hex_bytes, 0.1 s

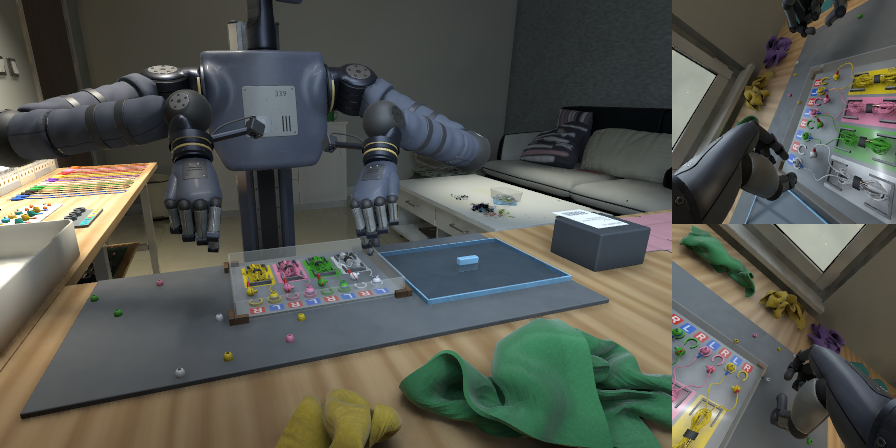R -188 221 576, 0 100 0, 30 -1 -96, 11, tips 17 29 106, 17 66 108, 6 43 74, -10 40 66, -21 39 60. L 58 245 655, 14 99 -4, 36 -1 93, 10, tips 15 -29 125, 15 -65 126, 7 -44 75, -10 -40 66, -21 -39 60. Base. Camera 324, -1 30 95, 100 2 0

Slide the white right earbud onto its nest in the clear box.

800800800800800800E2A8008008008008008008008008008008008008008008008707C38037F77E27E4E2F800800800800800800800800800800800800800800800800800800
